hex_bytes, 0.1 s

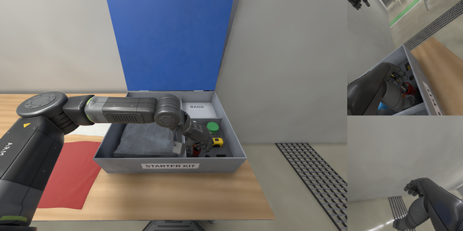R 526 195 273, 20 95 24, 62 -31 73, 78, tips 15 0 124, 21 93 126, 4 93 125, -13 93 122, -27 92 108. L 90 403 231, 0 100 0, -100 0 -9, 44, tips 14 -17 125, 21 -76 126, 4 -76 125, -13 -77 121, -28 -79 109. Base. Head 0 38. Camera 526, 0 69 72, 100 0 0

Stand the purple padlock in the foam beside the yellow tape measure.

8008008008008008002F28008008008008008008008008008008008008008008007F78007A68008008008938008008008008008007FF7F48017FF7F4801800800800800800800800800
